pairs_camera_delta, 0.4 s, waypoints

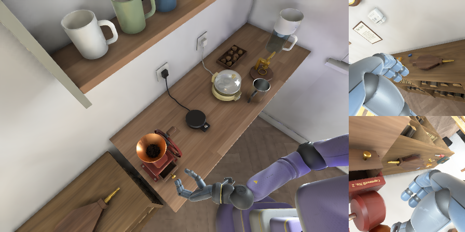R 32 227 632, -72 -60 33, -58 79 17, 38, tips 16 13 106, 26 67 106, 7 67 106. L 32 289 300, 6 48 88, 100 -4 -4, 83, tips 17 11 104, 26 -92 107, 7 -92 107. Camera 857, -5 -48 -88

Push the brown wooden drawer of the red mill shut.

R: position x=-9 y=+18 z=+15 rotation rx=-13.3 ry=+14.1 rz=+3.4 grip=+1 thumb thumb_x=+1 thumb_y=+0 thumb_z=-1 index index_x=+0 index_y=+0 index_z=+0 middle middle_x=+0 middle_y=+0 middle_z=+0 | L: position x=+0 y=+0 z=+0
